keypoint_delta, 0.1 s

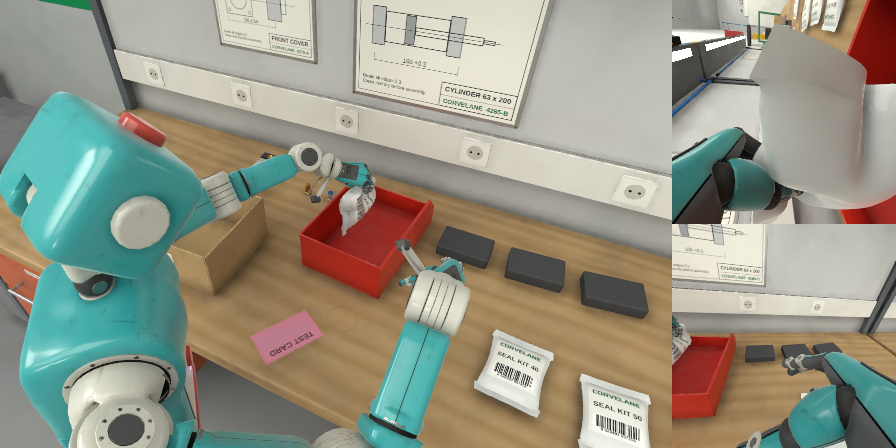R 129 498 455, -34 71 62, 88 0 47, 63, tips 10 -8 81, 16 69 82, 4 70 83, -6 27 43, -14 26 39. L 62 604 798, 42 81 40, -89 29 36, 0, tips 5 -23 83, 13 -29 81, 6 -35 86, -8 -29 81, -18 -30 72. Camera 777, 0 66 75, 100 1 0

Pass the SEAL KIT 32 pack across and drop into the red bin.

R500500500504500502496500498t500500500i500500500m500500500r500500500l500500500 L500528501481506509515496495t505514502i502476504m497485501r497474503l494476501
